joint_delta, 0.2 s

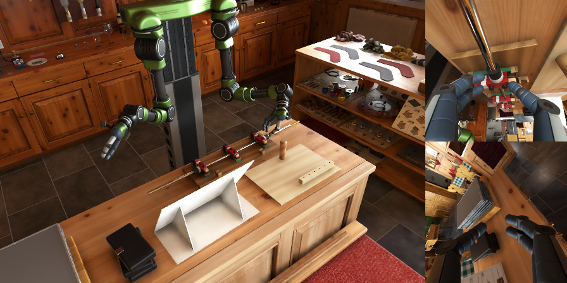R joints 50 -10 137 0 -38 150, 359 -619 1144, 24 -78 -58, -72 26 -64, 32, tips 0 -25 146, 12 24 147, -12 24 146. L joints 25 -3 112 52 -88 159, 448 224 951, -10 -57 -81, 96 -27 7, 40, tips 0 29 146, 12 -28 146, -12 -28 146. Torso joints 690. Base. Camera 1543 -829 1967, -69 43 -58, 57 82 -6

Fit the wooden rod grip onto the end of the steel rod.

R500500500501500499499t500500500i500500500m500500500 L440478583404545507509t500504499i500495500m500496500 B500500500
